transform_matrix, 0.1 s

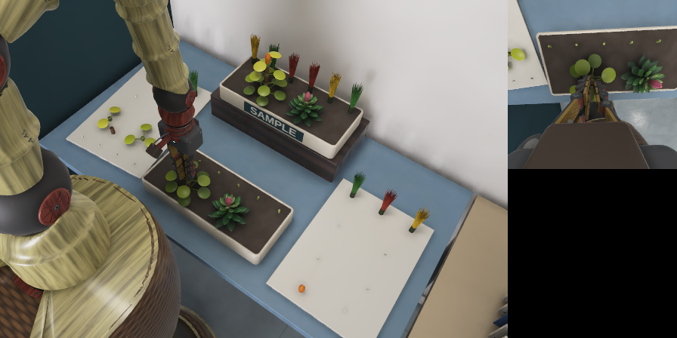R 379 48 134, 0 -1 -100, 0 -100 1, 9. Base. Camera -54 -436 1053, 48 32 -82, 58 -81 3
matrix: 1.000 0.004 -0.004 0.379 0.003 -1.000 -0.010 0.048 -0.004 0.010 -1.000 0.134; gripper: 0.009
base: 0.000 0.000 0.000

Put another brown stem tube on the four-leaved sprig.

matrix: 1.000 0.004 -0.003 0.379 0.004 -1.000 -0.009 0.048 -0.003 0.009 -1.000 0.135; gripper: 0.024
